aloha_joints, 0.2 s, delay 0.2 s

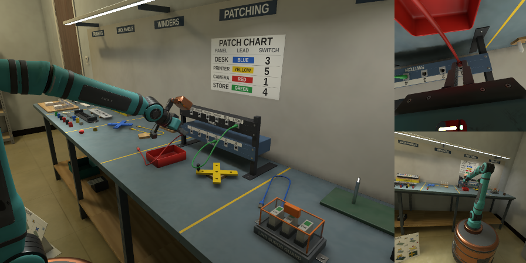R joints 45 -5 118 17 17 -20, 566 -472 925, 61 -48 -63, 62 78 0, 12. Base. Camera -508 -619 1284, 95 7 -31, 7 -100 0
[0.778, -0.090, 2.055, 0.289, 0.297, -0.346, 0.11, 0.000, 0.000, 0.000]

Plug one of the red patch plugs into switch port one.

[0.779, -0.086, 2.053, 0.293, 0.294, -0.350, 0.00, 0.000, 0.000, 0.000]
